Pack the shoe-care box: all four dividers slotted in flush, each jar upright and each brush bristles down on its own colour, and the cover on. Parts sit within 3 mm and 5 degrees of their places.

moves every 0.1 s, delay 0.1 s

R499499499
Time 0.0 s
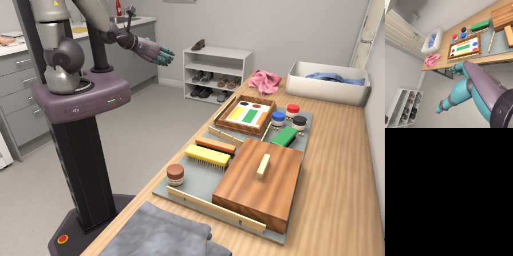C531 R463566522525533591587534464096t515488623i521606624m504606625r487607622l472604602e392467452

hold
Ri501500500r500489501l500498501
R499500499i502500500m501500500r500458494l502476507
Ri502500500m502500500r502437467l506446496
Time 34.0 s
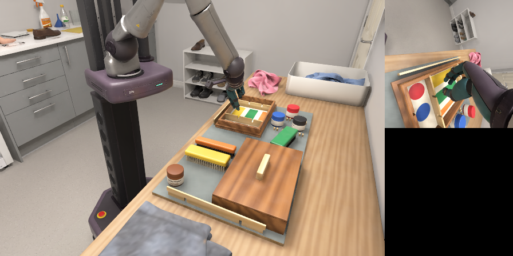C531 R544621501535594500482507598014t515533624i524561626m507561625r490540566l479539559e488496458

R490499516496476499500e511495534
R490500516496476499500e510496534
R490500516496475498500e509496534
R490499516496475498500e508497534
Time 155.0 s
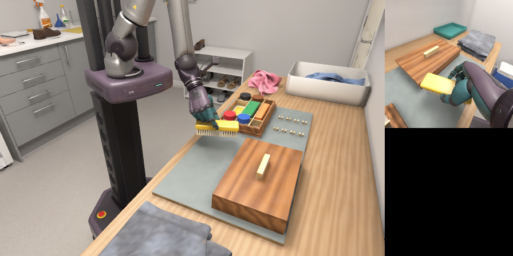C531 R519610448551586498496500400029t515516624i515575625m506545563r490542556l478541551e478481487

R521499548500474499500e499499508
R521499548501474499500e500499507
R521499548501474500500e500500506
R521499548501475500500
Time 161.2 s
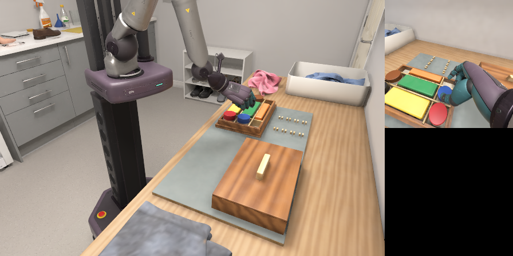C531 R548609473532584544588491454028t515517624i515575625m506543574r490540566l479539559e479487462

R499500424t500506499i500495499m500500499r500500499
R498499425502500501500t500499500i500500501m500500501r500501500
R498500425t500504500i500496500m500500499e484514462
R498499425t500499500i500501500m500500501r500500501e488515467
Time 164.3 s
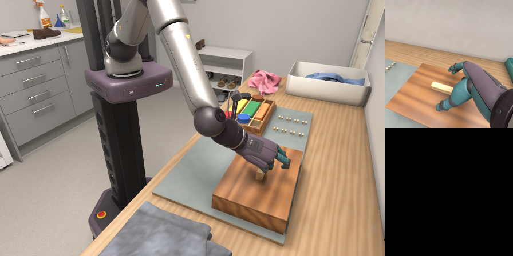C531 R548614397529582550589497454081t515499625i524593626m506596625r490540567l479539559e474509429

R499516501t500512500i500489500m500488500
R499511500t500514500i500488500m500488500
R499505500t500512500i500489500m500488500
Rt500510500i500489500m500488500
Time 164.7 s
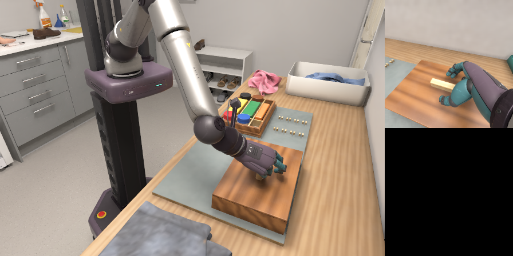C531 R548619397529582550589497454051t515515625i524579626m506582625r490540567l479539559e475512428

Rt500502500i500495500m500495500
Rt500502500i500494500m500495500
Rt500503500i500494500m500495500
Rt500504500
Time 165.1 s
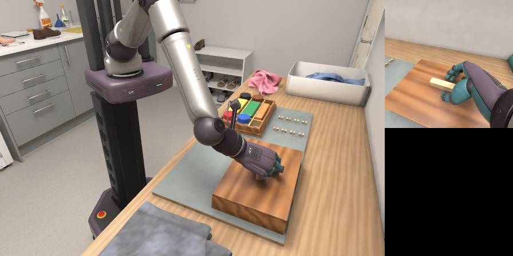C531 R548619397529582550589497454036t515520625i524571626m506573625r490540567l479539559e475512428

Rt500505500i500494500m500495500
Rt500505500i500494500m500495500
Rt500505500i500494500m500495500
Rt500505500i500494500m500495500
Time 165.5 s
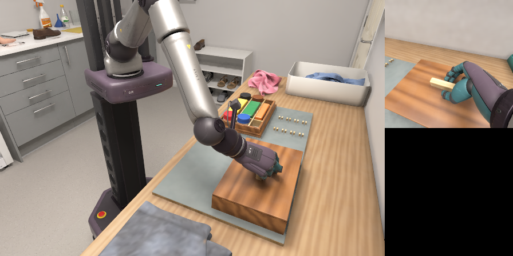C531 R548619397529582550589497454023t515526625i524563626m506566625r490540567l479539559e475512428

Rt500505500i500499500m500495500
Rt500505500i500499499m500495500
Rt500505500m500495500
Rt500502499i500496499m500499499r500500499
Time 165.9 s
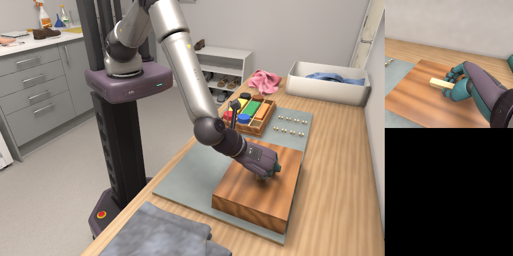C531 R548619396529582550589497454015t515531625i524562626m506561626r490540567l479539559e475512428

Rt501512496i499491498m500494497r500500498l500500499
Rt502523491i498486496m500489494r500500497l500500497
Rt503531487i497483494m499485493r500500497
Rr500500497l501500497
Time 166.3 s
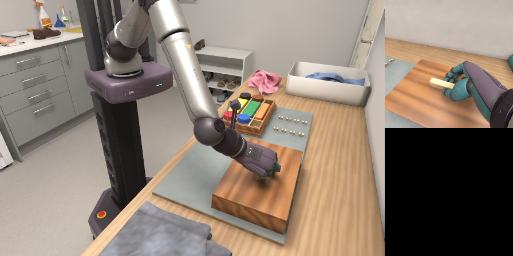C531 R548619397529582550589497454012t515533624i525560626m506560625r490540563l479539557e475512428

Ri496483493r500500497l501501498
Rr500500497l501501498
Rr500500497l500500498
hold
Rr500501497l500500498
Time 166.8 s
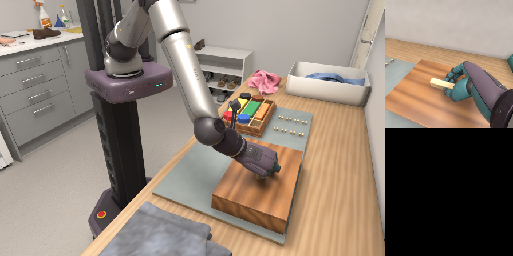C531 R548619397529582550589497454012t515533624i523560626m505560625r490540559l479540554e475512428

R498498500
R498493500
R498487500r499501499l500501499
R499480500
R500477501
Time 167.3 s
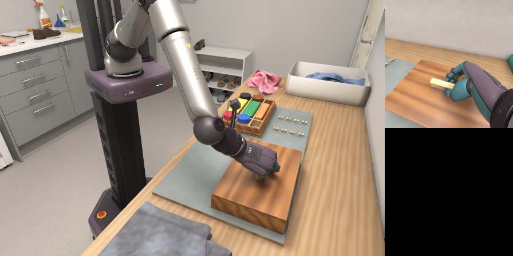C531 R547617397529582550589497454012t514533624i523560626m505560625r490541557l479540552e475510429

R499480501t505530487r500501499l500501499
hold
R499493500
hold
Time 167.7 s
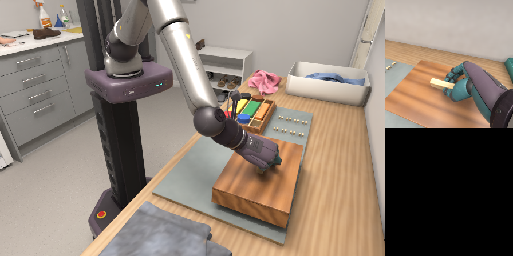C531 R547612397529582549589497454012t514533624i523560626m505560625r490542556l478542551e474507431

hold
hold
R499485502
R499472506
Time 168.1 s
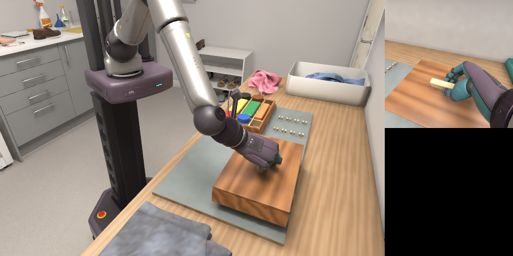C531 R548612397529582550589497454012t514533624i523560626m505560625r490542556l478542551e474507431

R500464517
R502465530e491471522
R503475546
R505485558
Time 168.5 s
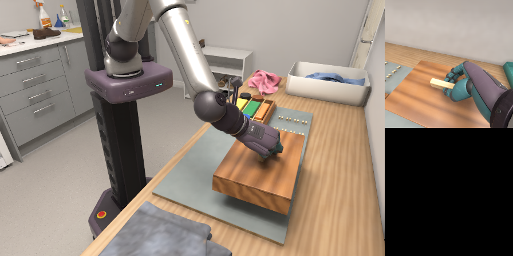C531 R548602402529582549589496454012t514533624i523560626m505560625r490542556l478542551e472498438

R505493566
R506497570501500500500
R505498570
R505498571
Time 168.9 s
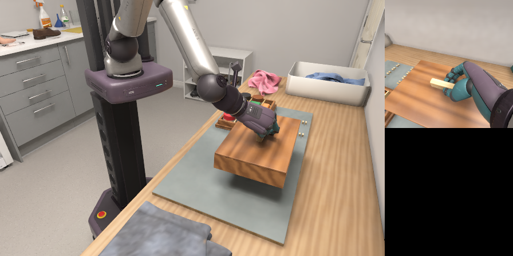C531 R551600423529582550589496454012t514533624i523560626m505560625r490542556l478542551e470491446

R505498571
R505498571
R505498571
R504498571
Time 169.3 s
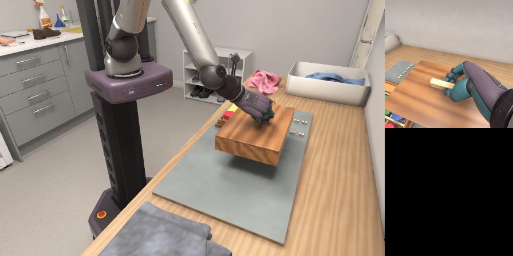C531 R553600445529581550588497454012t514533624i523560626m505560625r490542556l478542551e471486453

R504499571
R504499571501500499500
R505499571
R505498570
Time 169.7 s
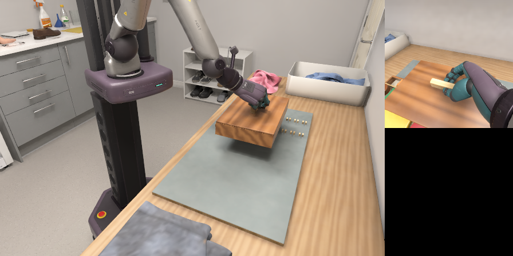C531 R555600468530581550589496454012t514533624i523560626m505560625r490542556l478542551e474483463

R505498570
R504498570
R504498567
R504499561
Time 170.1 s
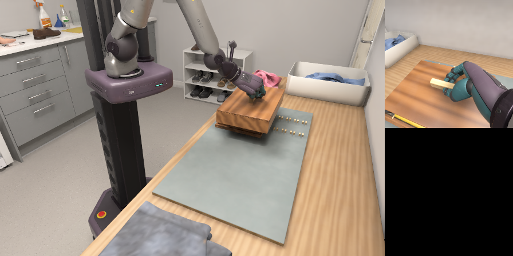C531 R558600490530581551589496454012t514533624i523560626m505560625r490542556l478542551e478482477

R503504547
R501509531
R500509517
hold
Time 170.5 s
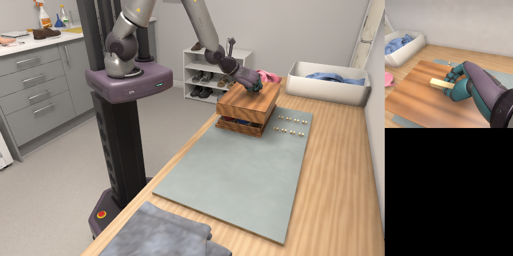C531 R559602504530581551589497454012t514533624i523560626m505560625r490542556l478542551e482483486

hold
hold
hold
hold
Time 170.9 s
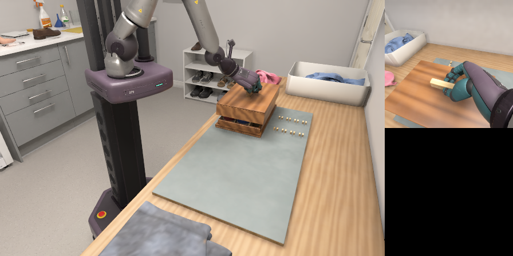C531 R559603506530581551589496454012t514533624i523560626m505560625r490542556l478542551e483484486

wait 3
R498506500500501500500e507505506
R498513500
R498516500
R498514499
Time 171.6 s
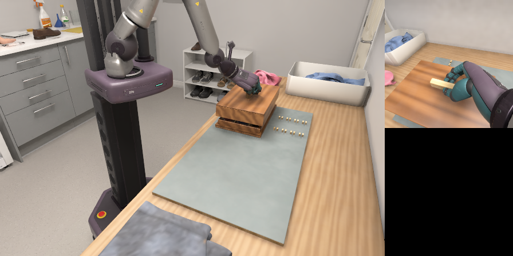C531 R559606506530581551588497453012t514533624i523560626m505560625r490542556l478542551e485486488

R498511499
R498509500
R498510500
R498511500
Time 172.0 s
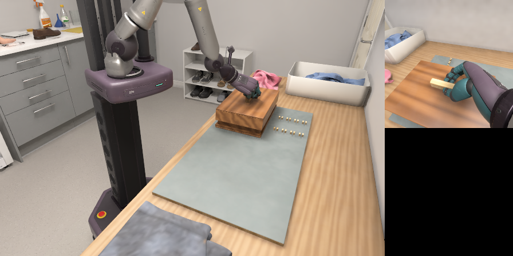C531 R559610506530581550588496453012t514533624i523560626m505560625r490542556l478542551e489489488

R498512500
R499510500
R499507500
hold
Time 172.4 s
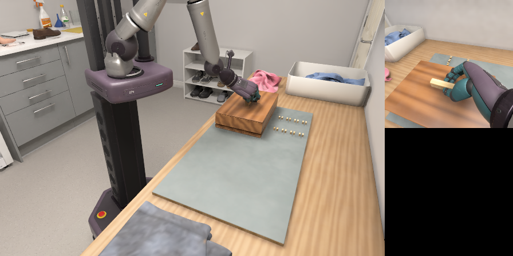C531 R559614506530581551588497453012t514533624i523560626m505560625r490542556l478542551e492491488

hold
hold
R498498500
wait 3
R499499500t504523491i499487495m500489495r500501500
Rt501508498i500496499m500496499
Rt500499500i500501500m500501500r500499500
Rt500497500i499503500m500503500r500499500
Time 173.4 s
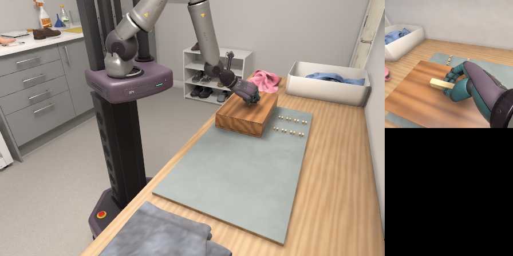C531 R559615506530581551588496453013t514532624i524560626m505560625r490543556l478542551e492492488

Rt500496500i499505500m500505500
Rt501491500i500511500m500510500r500500503l500499504
Rt501493500i500508500m501508500r500499504l500499503
Rt501496500r500499507l501498506
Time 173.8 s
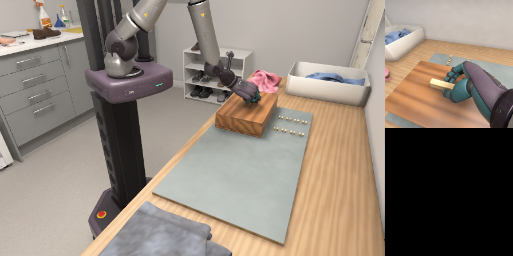C531 R559615506530581551588496453028t515525625i523568626m505568625r490542558l478541553e492492488

Ri501500500m501501500l500499503
Rr500500504l500500503
Rr500500502l500500502
Rr500500502
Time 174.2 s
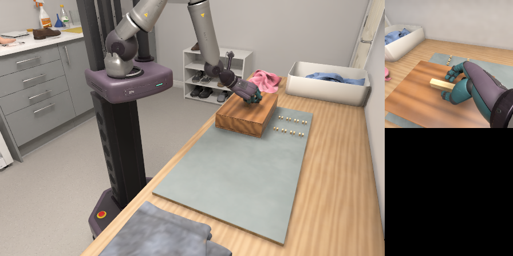C531 R559615506530581551588497453033t515523624i524570626m506571625r490541565l478540558e492492488

hold
Rl501500501
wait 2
R498485500
R496471500t500495500i500506500m500505500
R488456499m500506500
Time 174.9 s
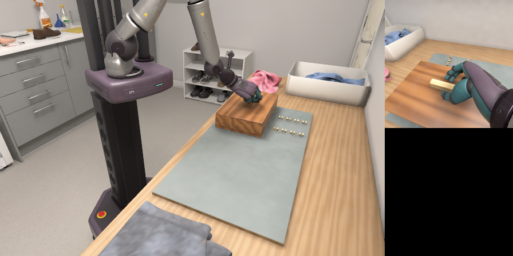C531 R559611506530581551588496453034t515522624i524571626m506572625r490541566l479540559e490489488

R478450498
R466448496t500488500i500511500m500511500
R458450495t500495500i500504500m500504500
R458458495t500487500i500513500m500513500
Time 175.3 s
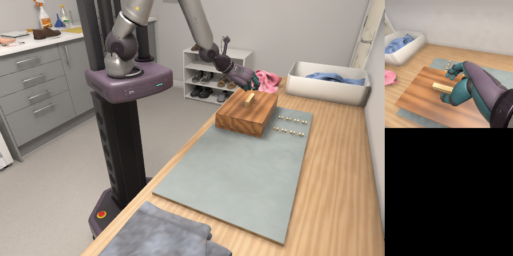C531 R551596505531581550588496453055t515512625i524582626m506582625r490541566l479540559e472477487

R465467496t500491500m500509500
R477480498
R487490499
hold
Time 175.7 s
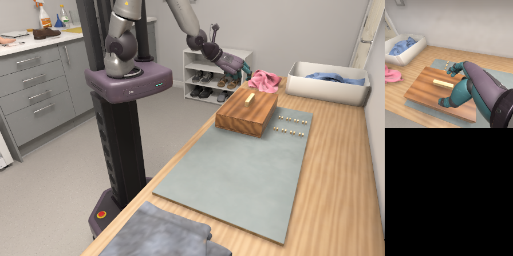C531 R542587504530581550588496453072t515503625i524591626m506591625r490541566l479540559e459472486

hold
hold
hold
hold
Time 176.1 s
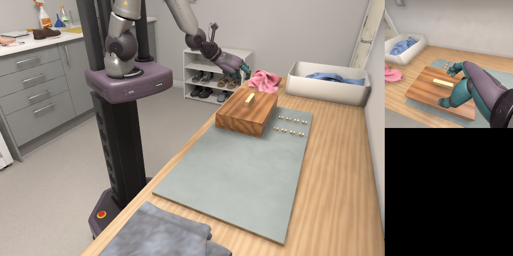C531 R541587504530581550588497453073t515503625i524591626m506591625r490541566l479540559e458471486

hold
hold
hold
hold
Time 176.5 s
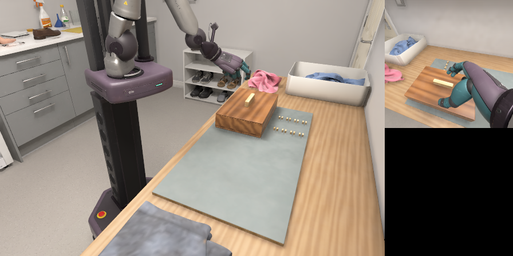C531 R542587504530581551588497453073t515503625i524591626m506591625r490541566l479540559e458471486

done
